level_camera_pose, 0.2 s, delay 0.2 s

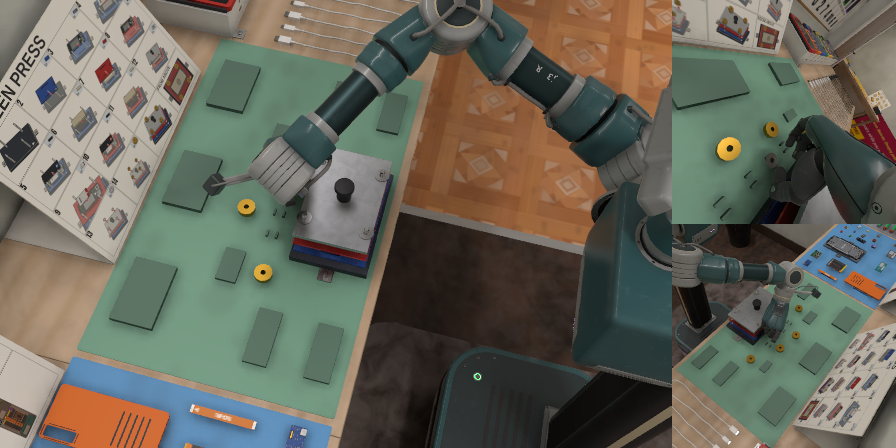R -59 1020 656, 15 99 3, -17 0 99, 20, tips 17 23 107, 17 71 107, 6 44 74, -10 40 66, -22 39 59. Base. Camera 1051, 2 87 49, 100 -2 0
R485755414515599503483500599020t500500500i500500500m500500500r500500500l500500500 B500500500

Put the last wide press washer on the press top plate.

R485757414515599502484500599020t499500500l500500499
